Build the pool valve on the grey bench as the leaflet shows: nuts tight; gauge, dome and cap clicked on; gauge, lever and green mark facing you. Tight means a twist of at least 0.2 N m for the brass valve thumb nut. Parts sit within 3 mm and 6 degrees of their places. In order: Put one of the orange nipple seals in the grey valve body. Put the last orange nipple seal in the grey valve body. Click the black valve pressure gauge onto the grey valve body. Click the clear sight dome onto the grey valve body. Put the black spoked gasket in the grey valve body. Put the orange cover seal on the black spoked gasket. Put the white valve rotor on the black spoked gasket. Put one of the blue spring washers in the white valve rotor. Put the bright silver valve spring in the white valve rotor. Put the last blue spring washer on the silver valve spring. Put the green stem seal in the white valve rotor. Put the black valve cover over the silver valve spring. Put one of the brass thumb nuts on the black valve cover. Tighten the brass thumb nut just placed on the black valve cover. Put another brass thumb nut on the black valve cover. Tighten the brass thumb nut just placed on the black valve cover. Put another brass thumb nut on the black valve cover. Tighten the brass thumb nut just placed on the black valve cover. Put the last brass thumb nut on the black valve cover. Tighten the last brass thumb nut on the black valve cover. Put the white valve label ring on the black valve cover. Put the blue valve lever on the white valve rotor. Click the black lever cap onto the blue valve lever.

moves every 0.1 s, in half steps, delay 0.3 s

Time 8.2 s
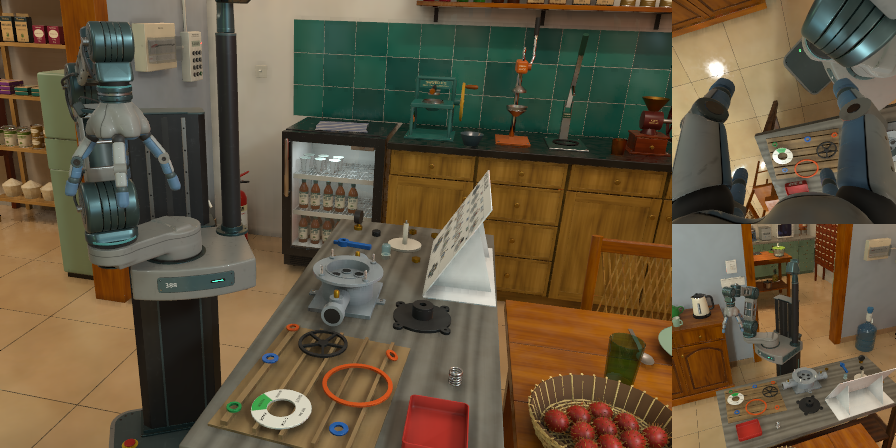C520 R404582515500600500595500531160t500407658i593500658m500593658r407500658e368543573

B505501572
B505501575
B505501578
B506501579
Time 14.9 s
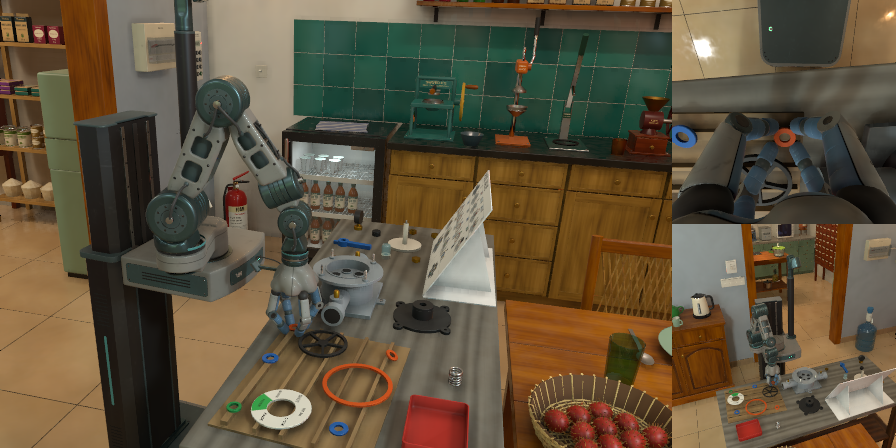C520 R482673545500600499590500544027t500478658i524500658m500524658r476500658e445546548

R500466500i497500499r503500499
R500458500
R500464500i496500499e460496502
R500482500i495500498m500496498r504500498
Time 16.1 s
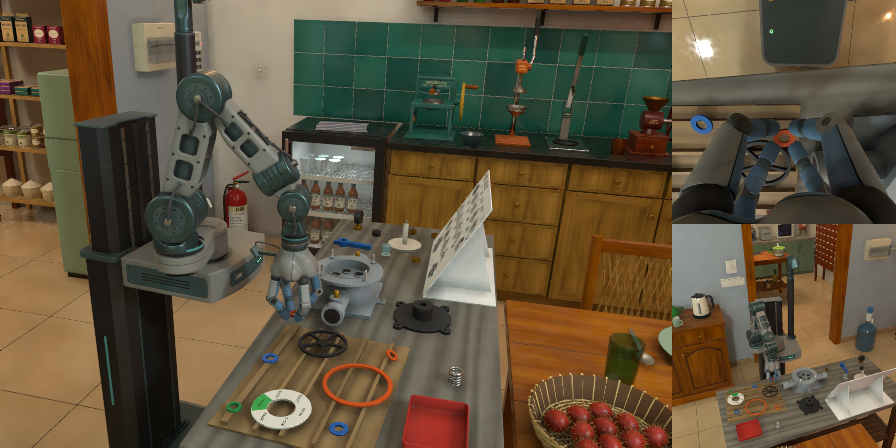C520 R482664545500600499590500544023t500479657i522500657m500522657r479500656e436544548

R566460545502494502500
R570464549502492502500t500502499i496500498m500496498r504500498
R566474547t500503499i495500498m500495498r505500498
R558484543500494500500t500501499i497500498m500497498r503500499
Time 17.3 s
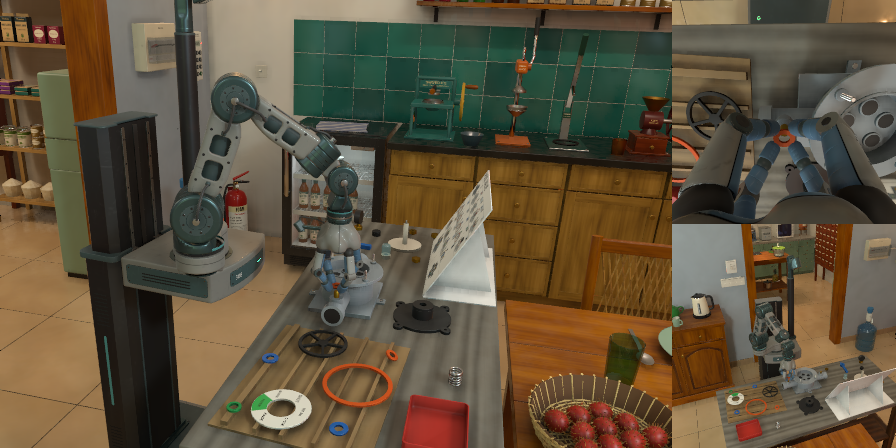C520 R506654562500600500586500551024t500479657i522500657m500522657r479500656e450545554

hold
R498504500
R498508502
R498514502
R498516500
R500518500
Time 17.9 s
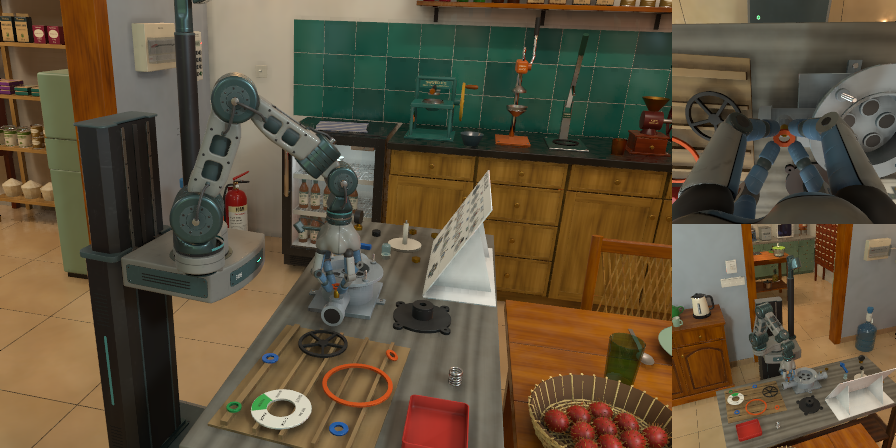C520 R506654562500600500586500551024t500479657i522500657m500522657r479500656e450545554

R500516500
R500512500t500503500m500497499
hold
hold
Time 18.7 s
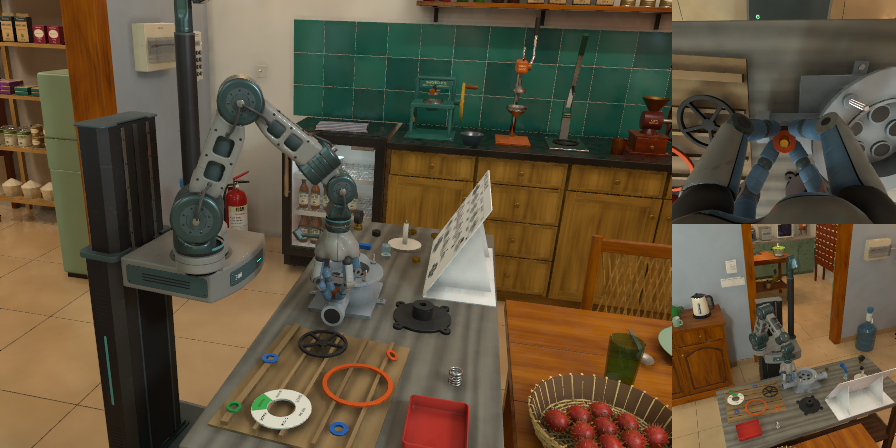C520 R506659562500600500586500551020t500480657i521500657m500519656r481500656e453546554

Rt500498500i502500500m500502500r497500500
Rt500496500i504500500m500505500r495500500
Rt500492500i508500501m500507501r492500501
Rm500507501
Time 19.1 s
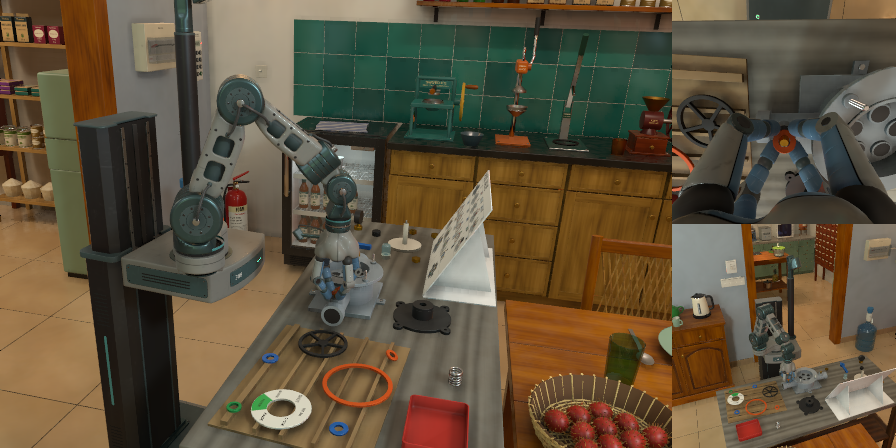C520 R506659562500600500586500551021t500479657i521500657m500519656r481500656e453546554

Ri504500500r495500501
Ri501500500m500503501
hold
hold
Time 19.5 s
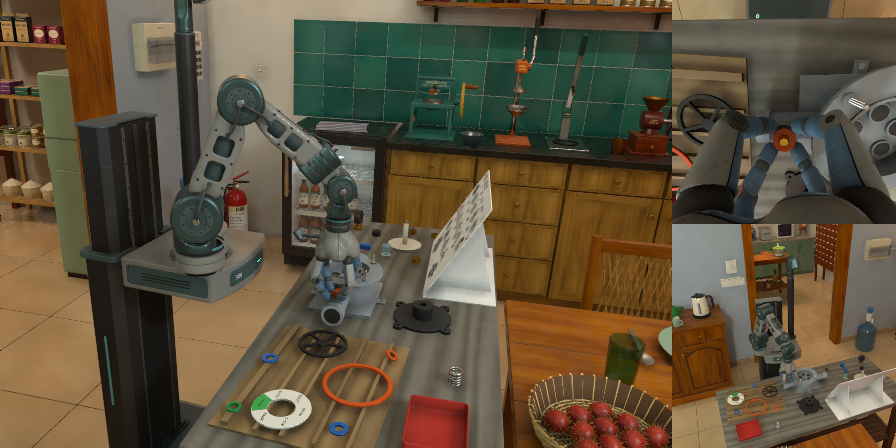C520 R506659562500600500586500551034t500472657i528500657m500525656r474500657e453546554

Rm500501500
Rr499500500
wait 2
R500490498
R502478498
R504474500
R504476500
R504486500
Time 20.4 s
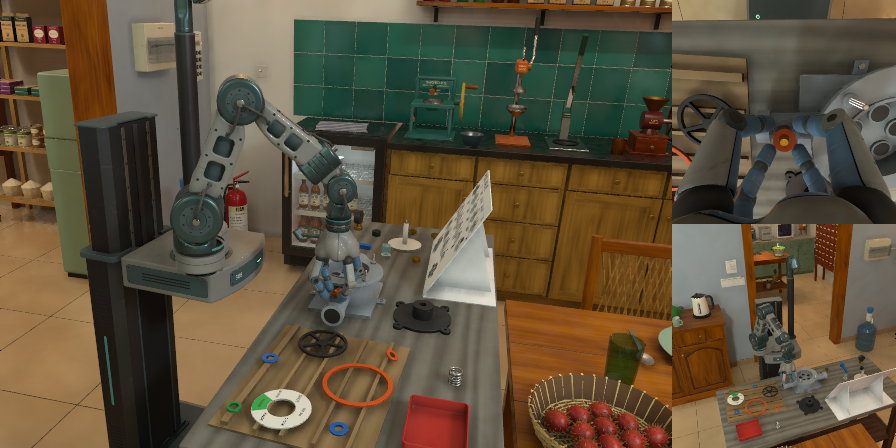C520 R506658562500600500586500551039t500471657i529500657m500529657r471500657e452546554

hold
R500500500
hold
hold
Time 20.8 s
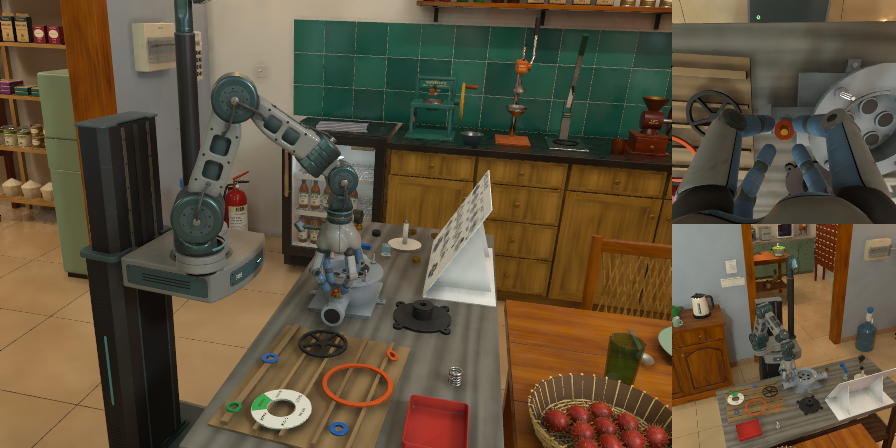C520 R507653562500600500586500551039t500471657i529500657m500529657r471500657e450545554

Rt500505500i496500500m500496500r504500500
hold
Rt500505500i496500500m500496500
Rt500505500i496500500m500496500r504500500
Rt500504500i496500500m500496500r504500500
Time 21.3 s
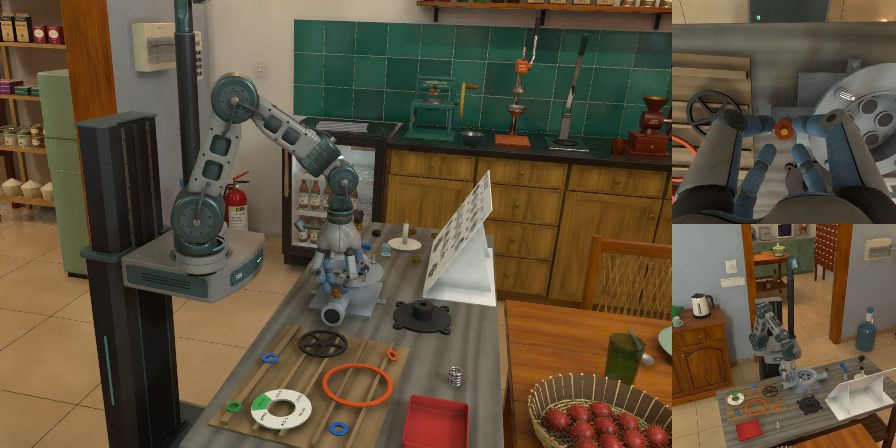C520 R507653562500600500586500551036t500473658i527500657m500527657r473500657e450545554

Ri496500500m500496500
Rt500502499i497500499m500497499r502500499
Rt500505498i494500498m500494498r506500498
Rt500501500i499500500m500499500r501500500
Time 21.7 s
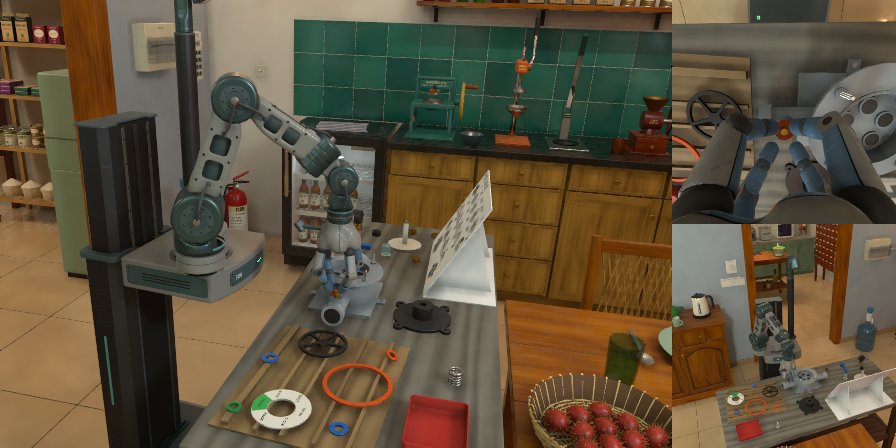C520 R507653562500600500586500551024t500479657i522500657m500522657r478500657e450545554

R502502500t500503499i495500498m500495498r505500498
R502506500t500502499m500496498
R500508502t500498501i502500501m500502501r499500501
R498508500
R500506500
R500508500
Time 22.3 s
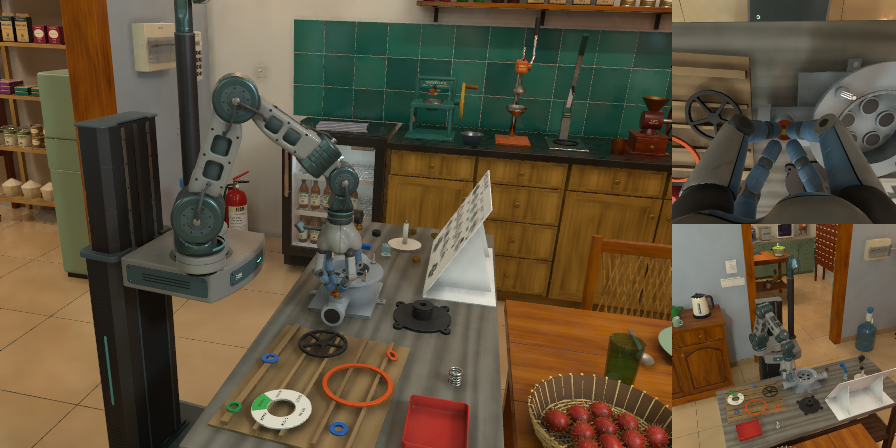C520 R507654562500600500586500551014t500483656i517500655m500516655r483500655e451545554

R500510500r499500501
R498510500
R498512500
R498512500
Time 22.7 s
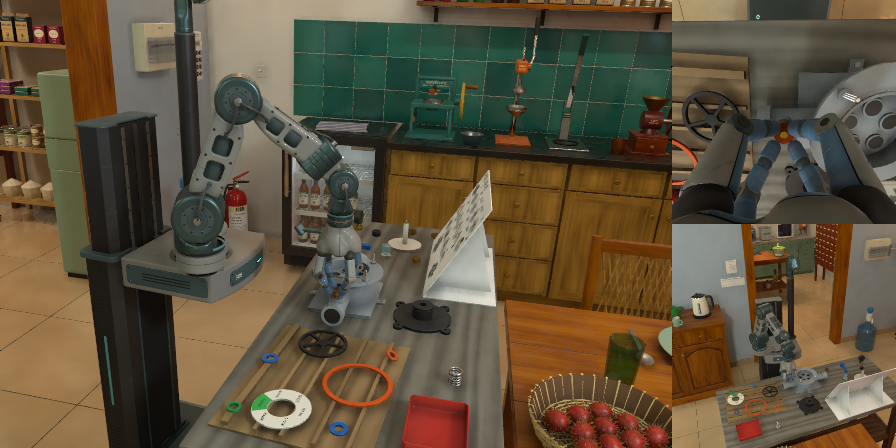C520 R507656562500600500586500551022t500480658i520500657m500520657r480500657e452545554

hold
Rm500499500
Ri501500501
hold
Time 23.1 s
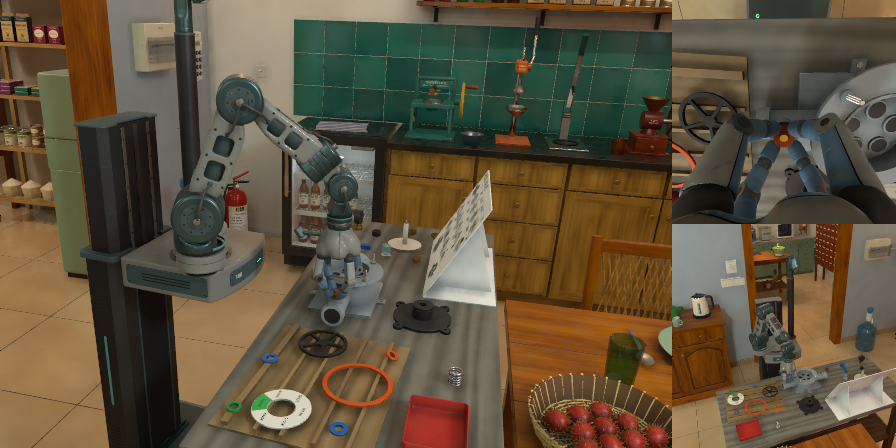C520 R507657562500600500586500551022t500480657i520500657m500521658r479500658e453545554

Rt500499500r501500499
hold
R500506500t500492500i508500501m500505500r495500499
R500502500t500488501i512500502m500509500r490500500
R500500500t500487501i513500502m500510500r490500500
R500496500t500495500i506500500m500505500r495500500
R500498500500500498500t500501500i501500499
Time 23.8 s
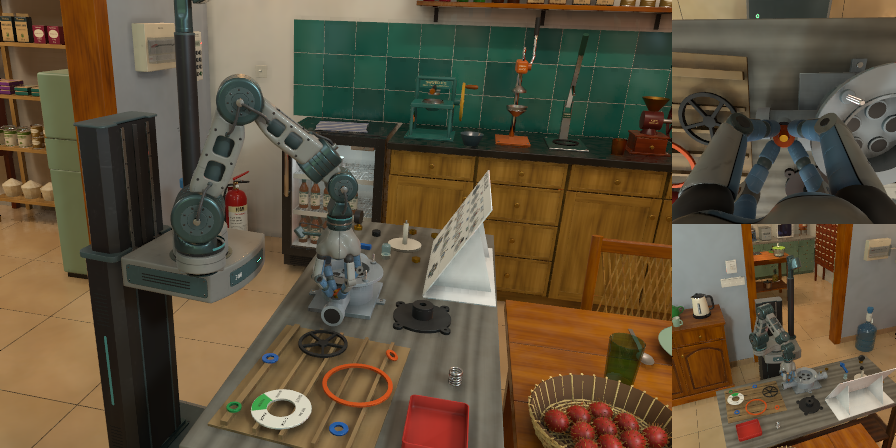C520 R507658562500600500586500551024t500479657i521500657m500522658r478500657e453546554

R498500500496500488500i498500499
R494500500494500478500
R492498502492498472500
R494500502492500472500
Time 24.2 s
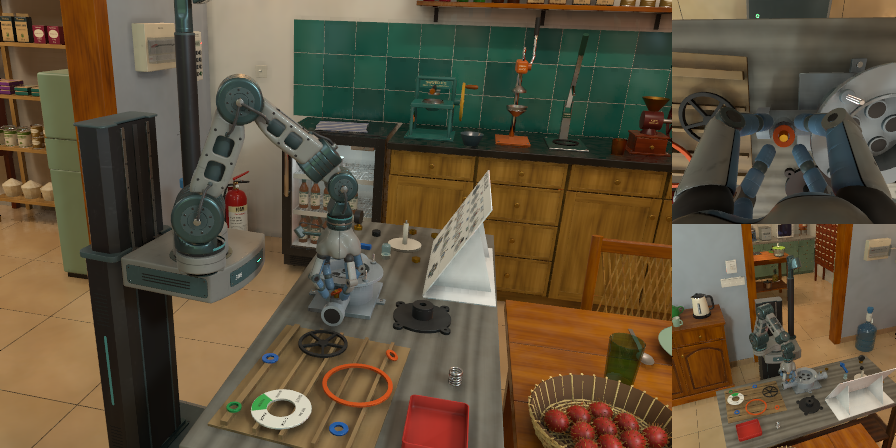C520 R507657562500600500586500551043t500468658i531500658m500530658r470500657e452545554

R496500502492500472500e456496508
R494500502492500472500
R492500502494500472500
R496502502494500474500
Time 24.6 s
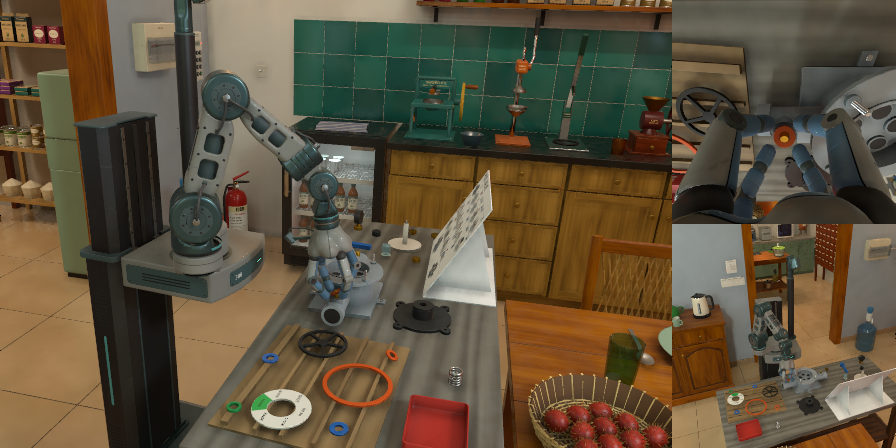C520 R506658562518598495585487551040t500470658i530500658m500530658r470500657e444543554

R498502500496500484500
hold
R500500500
hold
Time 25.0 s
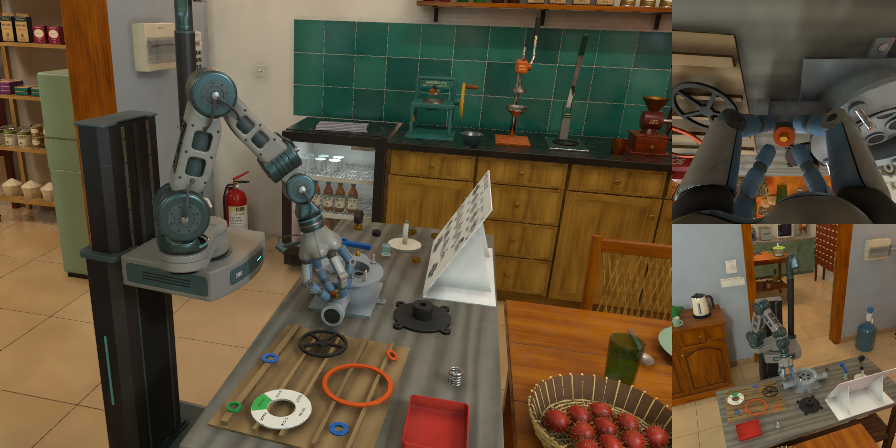C520 R506658562535593491581474552040t500470658i530500658m500530658r470500657e437543556

hold
R502500500t500506500i495500500m500495500r504500501
hold
R502502500t500506500i495500500m500495500r504500500
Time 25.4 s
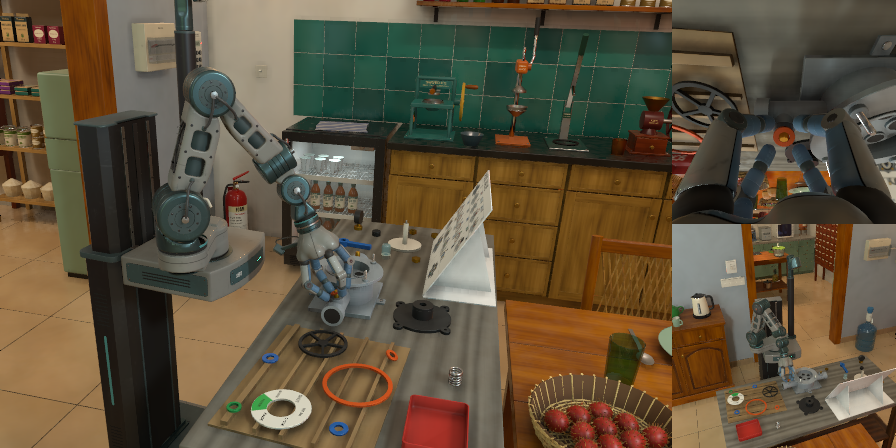C520 R506658562540591490580471552040t500470658i530500658m500530658r470500657e436543556

Rt500505500i494500500m500495500r506500500
Rt500503499i497500499m500497499r504500499
Rt500505498i493500497m500493497r508500497
Rt500504498i495500498m500495498r505500498
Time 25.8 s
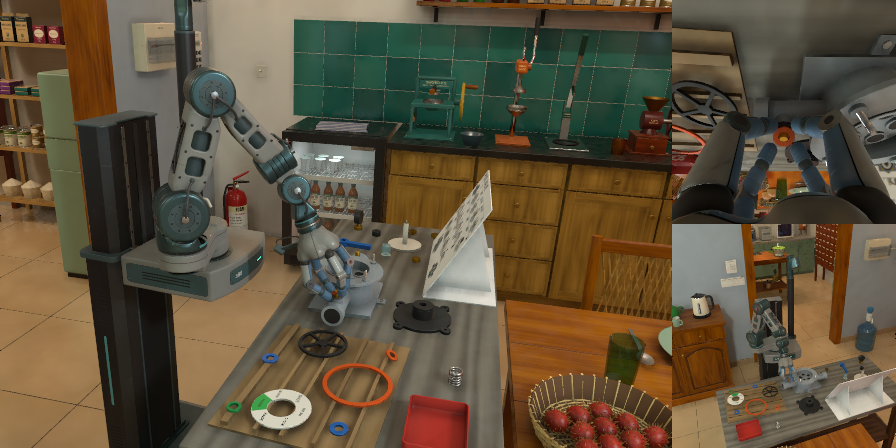C520 R506658563540591490580471552032t500475658i526500658m500526658r473500658e436543556

Rt500505498i494500498m500495498r505500498
Rt500504499i496500499m500496499r503500499
hold
hold
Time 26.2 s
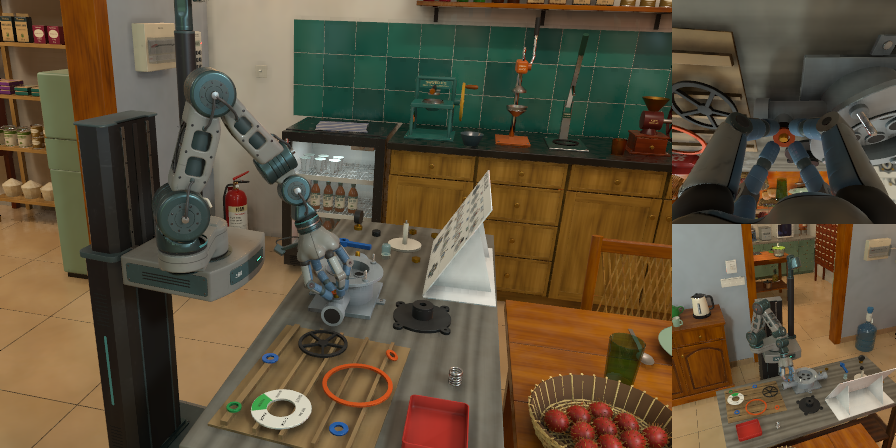C520 R506658562540591490580471552025t500478657i522500657m500522657r478500657e437543556

R500498500500500502500
R502496500502500510500
R504494498506500522500
R506492498508500530500
R506490500508500532500
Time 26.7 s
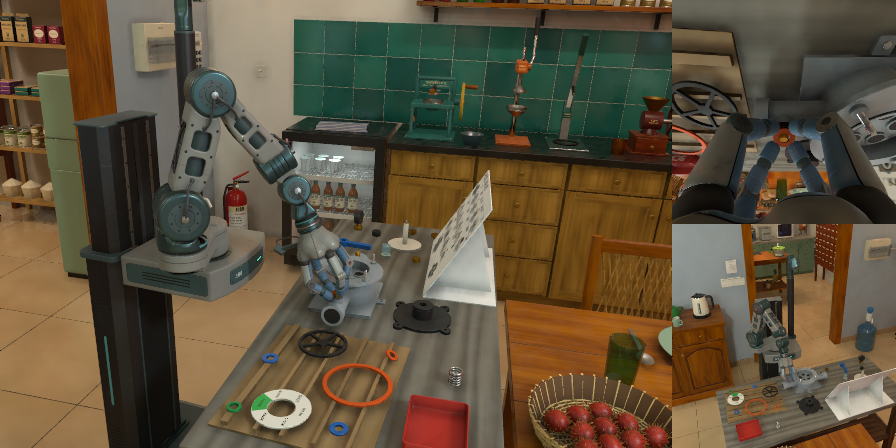C520 R506658562539591490580471552024t500478658i522500657m500522657r479500657e437543556

R506490500508500534500t500504498i495500498m500495498r504500499
R506492498508500532500i494500497m500494497r505500498
R506492498508500526500t500505498
R502494498506500520500t500504498i495500498m500495498r504500498
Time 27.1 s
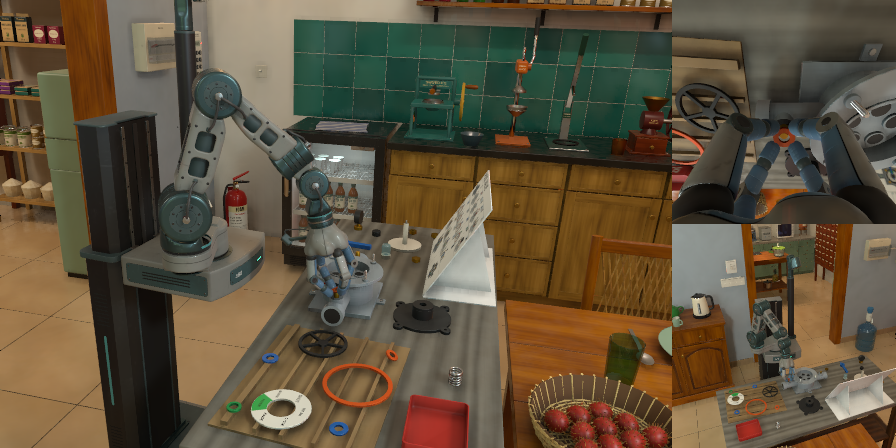C520 R506656562521598494584485551024t500479658i522500657m500522657r479500657e441543555

R500496500t500503499i496500499m500496499r503500499
Ri497500499
R500500500
R500500500500500500500
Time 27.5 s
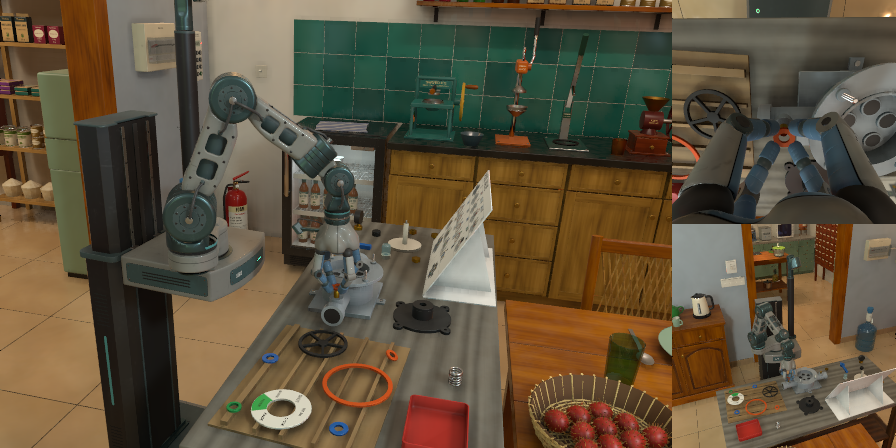C520 R507654562503600499586498551024t500479657i522500657m500522657r479500657e449545554

hold
R500500500
hold
hold
R500504498
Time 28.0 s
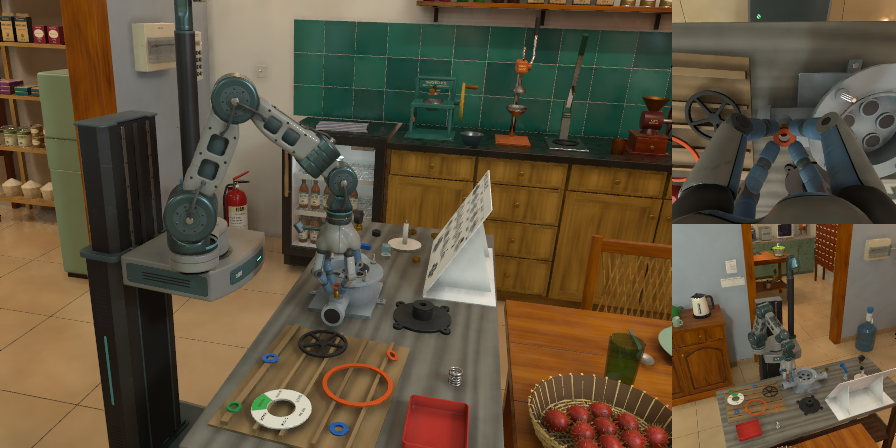C520 R507654562500600500586500551024t500479658i522500657m500522657r479500657e450545554

R498508498500500502500
R498512498
R500516500
R500518500
R500516500
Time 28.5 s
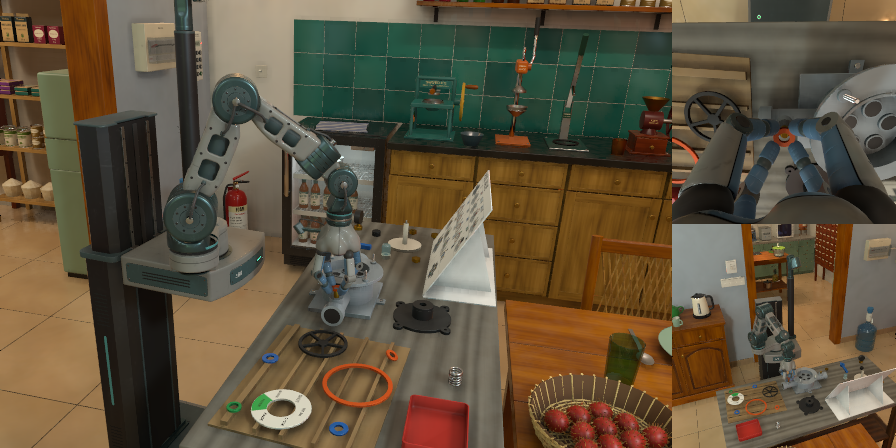C520 R507655562500600500586501551024t500479658i522500657m500522657r479500657e451545554

R500510500
hold
hold
hold
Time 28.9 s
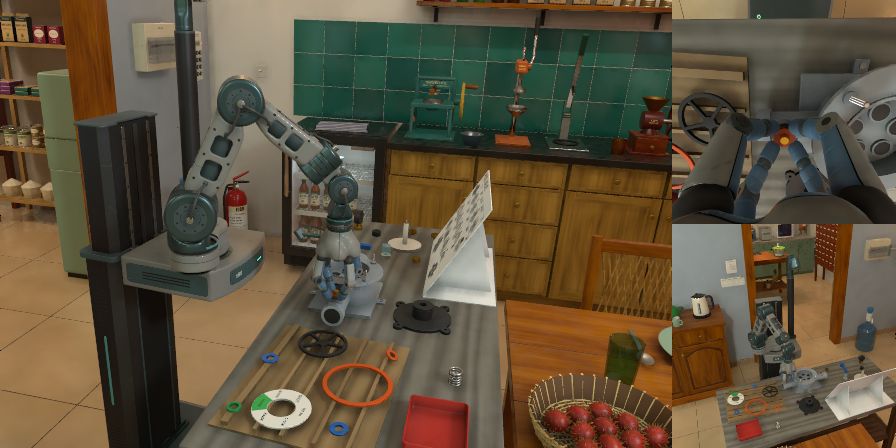C520 R507659562499600500586501551024t500479658i522500657m500522657r479500657e453546554

Rt500502499i498500499m500498499r502500499
Rt500501500i499500500m500499500r501500500
Rt500498500i502500500m500502500r498500500
Rt500495500i504500500m500504500r495500500
Rt500492500i507500500m500507500r493500500
Ri505500500
Rt500497500m500504500
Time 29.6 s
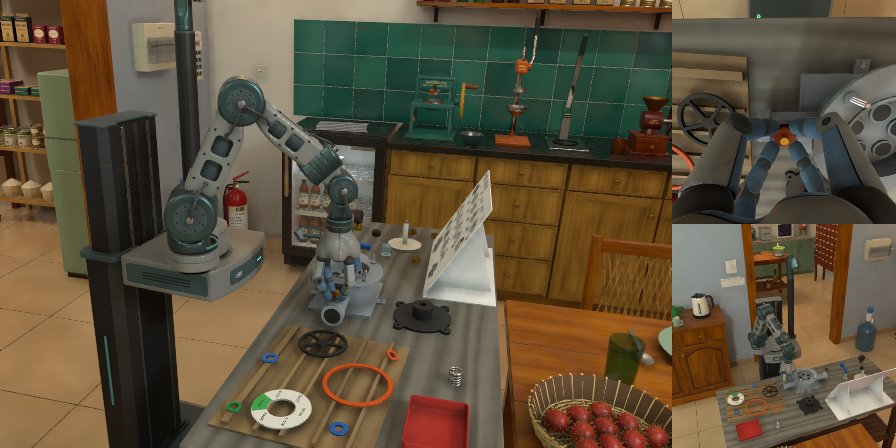C520 R507659562499600500586501551027t500477658i523500658m500523658r477500657e453546554

hold
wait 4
R500488500
R500472500
R498452500
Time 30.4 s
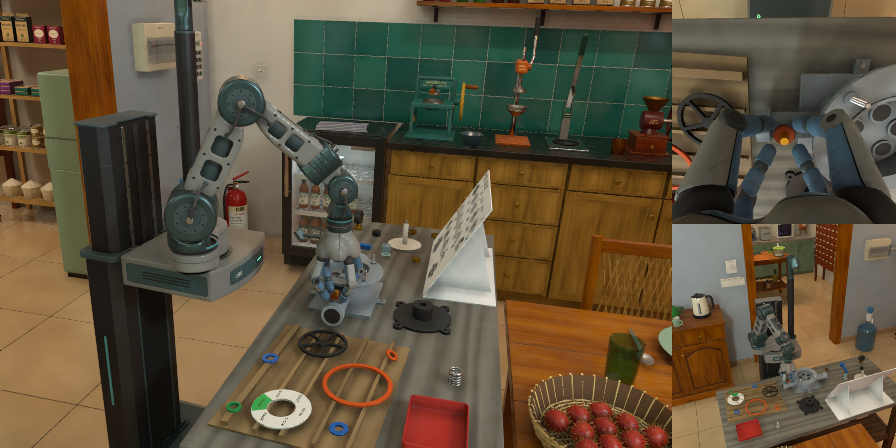C520 R507659562499600500586501551040t500471658i529500658m500529658r471500657e453546554

R500438500
R500444500
R500462500
R500482500
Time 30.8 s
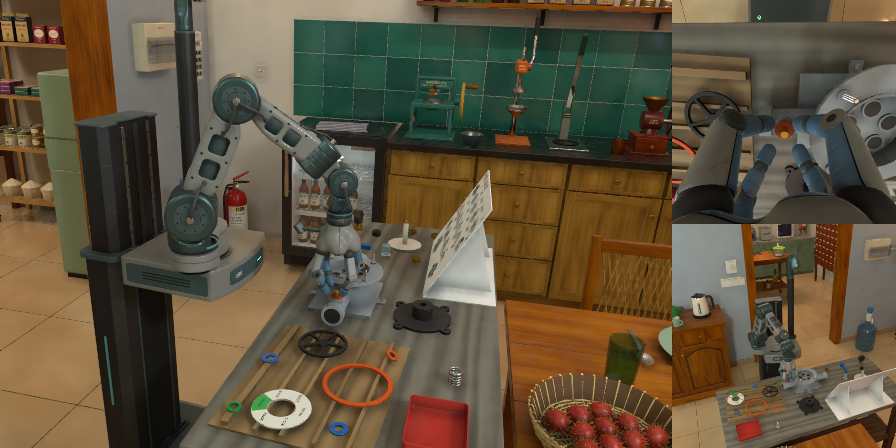C520 R506653562500600500586500551040t500471658i529500658m500529658r471500657e450545554

hold
hold
hold
Rt500497501i505500502m500503501r495500502
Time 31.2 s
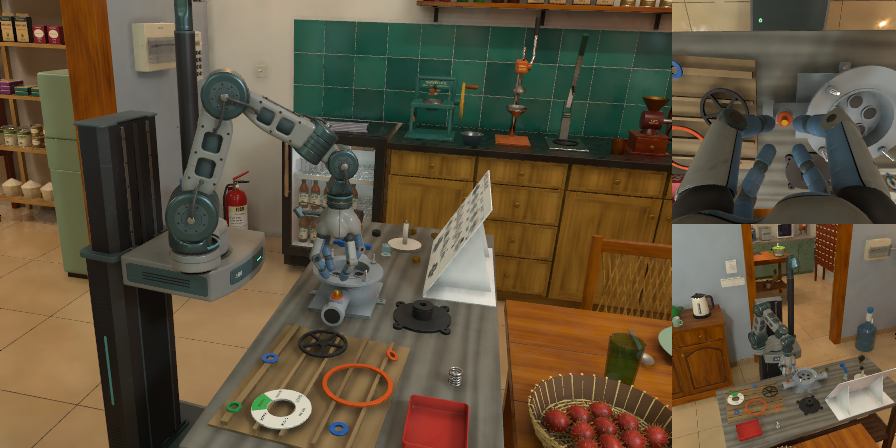C520 R506645562500600500586500551040t500471658i529500658m500529658r471500657e445543553

Rt500482505i520500505m500518505r476500505
Rt500459505i564500499m500541505r446500503
Rt500445500i576500489m500556500r420500487
Rt500456496i568500482m500549496r433500482
Rt500473494i540500482m500531494
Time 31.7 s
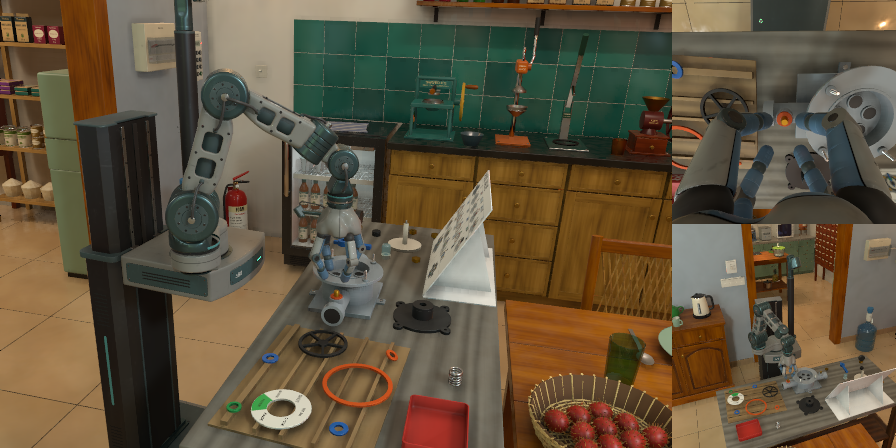C520 R506645562499600500586501551057t500461661i539500661m500537660r460500661e445543553

Rt500489496i519500489
Ri511500491r489500492
Ri509500493r492500494
R506502494t500512500m500489500r492500494
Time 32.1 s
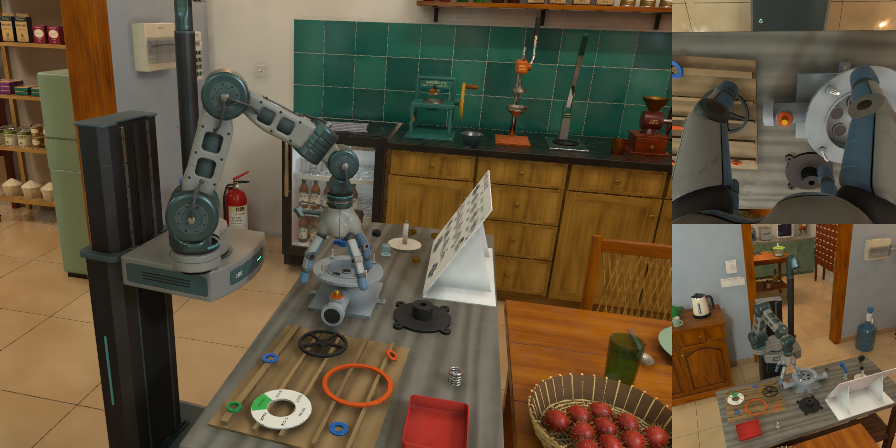C520 R506645562499600500586501551160t500409659i613500647m500590659r387500647e445543553

R514506482500498500500r495500496
R528514462500490500500t500512500m500489500e522516490
R543522440500480500500t500511499m500490499
R549526428500470498500t500512500m500490500
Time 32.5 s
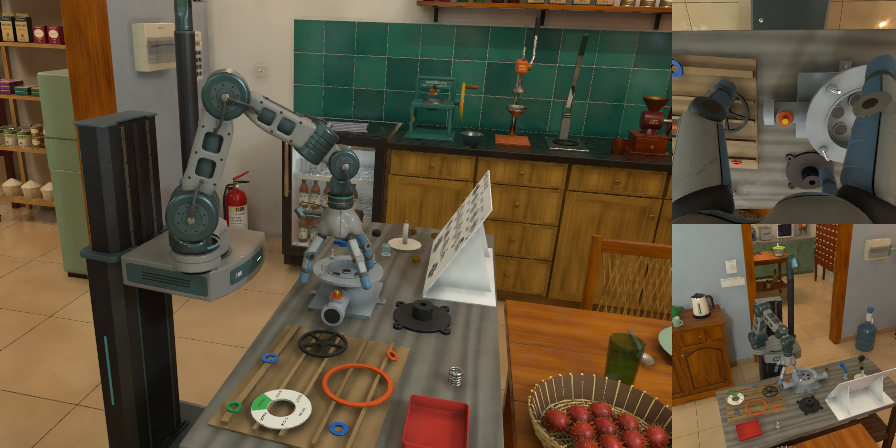C520 R507645561499600500586501551156t500413658i624500639m500588658r378500640e446543553

R551526430500464498500t500512500m500489500
R547526436500464498500t500513500m500489500
R545524438500464498500t500512500m500489500
R545524438500462498500t500512500m500489500
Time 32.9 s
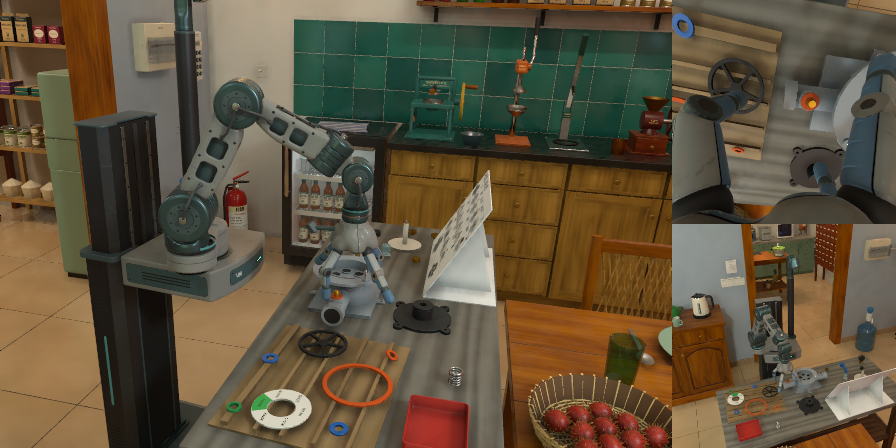C520 R516650549499600500576500565128t500428657i624500638m500575658r376500638e453547550

R545524440498462500500t500512500m500489500
R545526440498464498500t500512500m500489500
R547528438500466498500t500512500m500489500
R543528440500472498500t500512500m500488500
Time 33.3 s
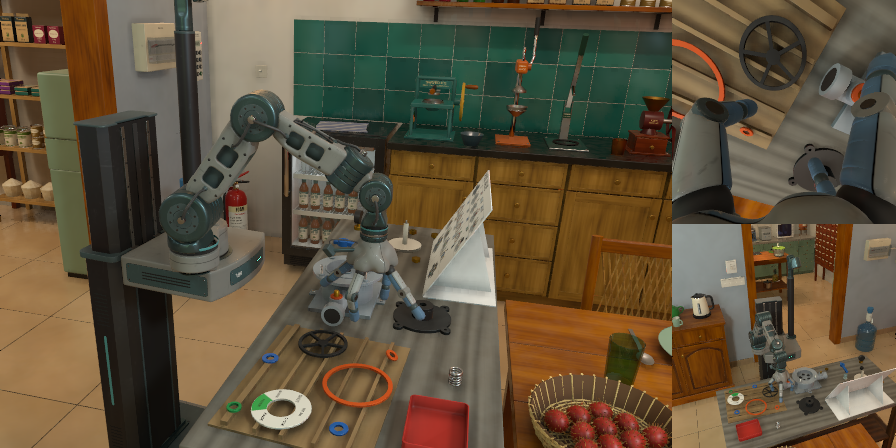C520 R526655535499600501555499583101t500443658i624500638m500563658r376500638e463552545

R538528448498480498500t500512500m500488500
R526524464498488498500t500512500m500487500
R514520480t500511500m500487500
R506512492t500505500m500487500
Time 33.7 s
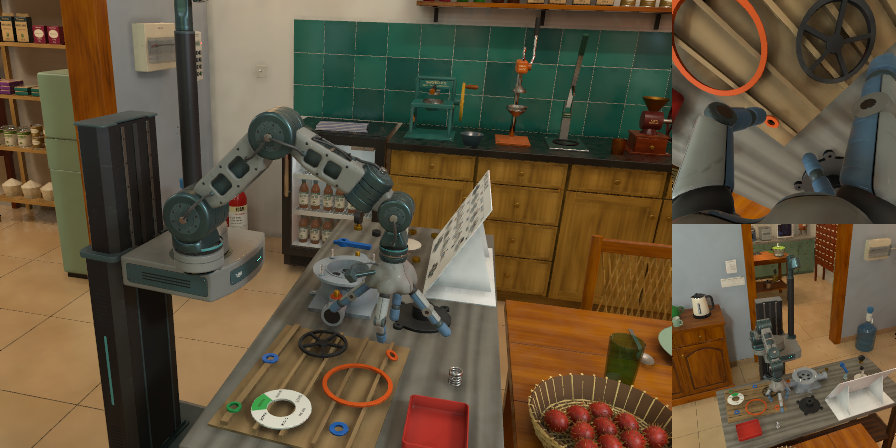C520 R534660524499600501536499593077t500456658i624500638m500552658r376500638e473560539

Rm500497499
Rt500505499i498500502m500493498r502500502
R500500500t500502500i500500499m500495500r501500500
Rt500503499i499500500m500494499
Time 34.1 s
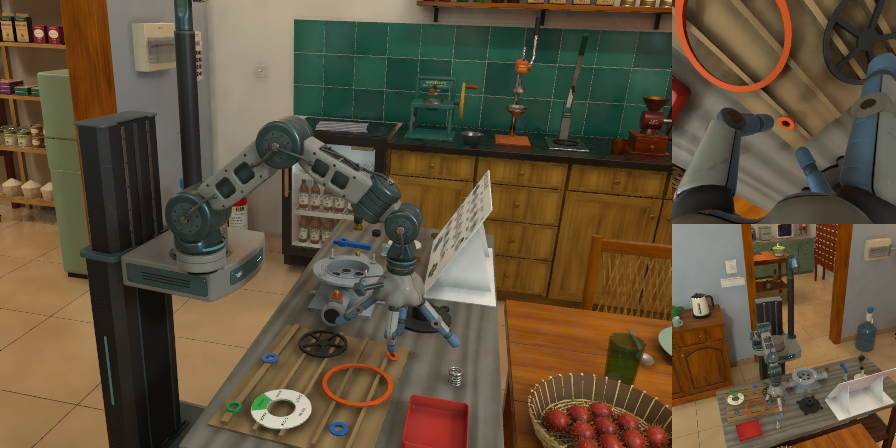C520 R538664519500600501531499595049t500469658i624500638m500537658r376500638e478564536

Rt500503498i497500503m500493498r503500503
Rt500499500i501500499m500499500r499500499
hold
Ri502500498
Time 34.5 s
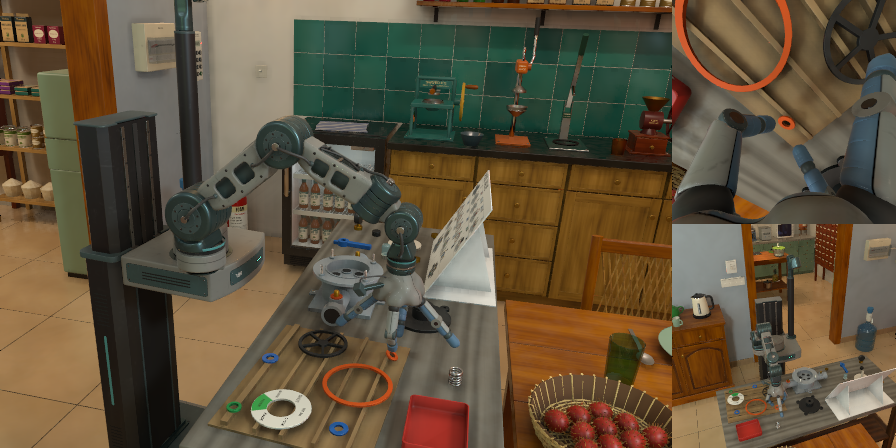C520 R538664519500600500531500595039t500472657i623500639m500530657r377500639e478564536

R500502500
R500512502
R500524502
R500534502
R500538502498500502500
